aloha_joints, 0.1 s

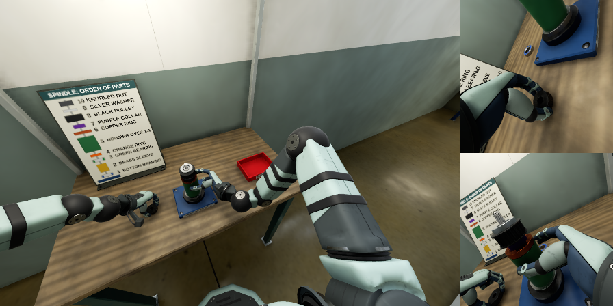R joints 109 13 17 117 -63 50 -5, 513 20 121, 27 94 -20, 96 -27 -1, 63, tips 13 4 106, 20 78 106, 5 80 106, -9 34 55. L joints 124 46 32 116 20 12 -59, 497 204 22, -1 0 -100, -88 47 1, 33, tips 14 -14 105, 20 -59 105, 5 -60 105, -8 -36 47. Torso joints 715. Base. Camera 135 -20 603, 70 -19 -69, -26 -97 0
[2.156, 0.811, 0.552, 2.017, 0.353, 0.210, -1.037, 0.41, 0.014, -0.014, 0.105, 0.020, -0.059, 0.105, 0.005, -0.060, 0.105, -0.008, -0.036, 0.047, 1.905, 0.223, 0.293, 2.036, -1.095, 0.864, -0.094, 0.78, 0.013, 0.004, 0.106, 0.020, 0.078, 0.106, 0.005, 0.080, 0.106, -0.009, 0.034, 0.055, 0.715, 0.000, 0.000, 0.000]

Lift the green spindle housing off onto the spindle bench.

[2.128, 0.812, 0.547, 2.013, 0.322, 0.229, -1.059, 0.23, 0.014, -0.022, 0.104, 0.019, -0.055, 0.105, 0.005, -0.056, 0.104, -0.008, -0.035, 0.048, 1.899, 0.200, 0.315, 2.012, -1.057, 0.884, -0.058, 0.83, 0.013, 0.000, 0.105, 0.020, 0.078, 0.105, 0.005, 0.078, 0.105, -0.009, 0.034, 0.056, 0.715, 0.000, 0.000, 0.000]
